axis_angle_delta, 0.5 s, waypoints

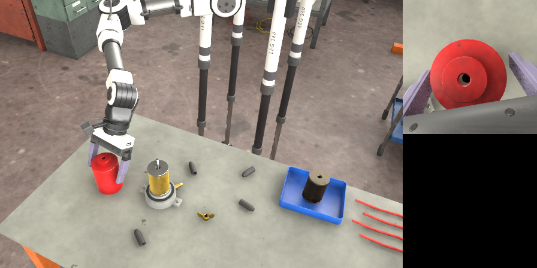R 850 17 69, 48 2 -88, 3 -100 0, 99. Camera 1217 595 808, -60 -41 -68, -58 81 2

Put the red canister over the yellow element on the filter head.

position: 0.1 0.0 -0.3; rotation: 0.43 -0.90 -0.02 0.1; gripper: 5.9
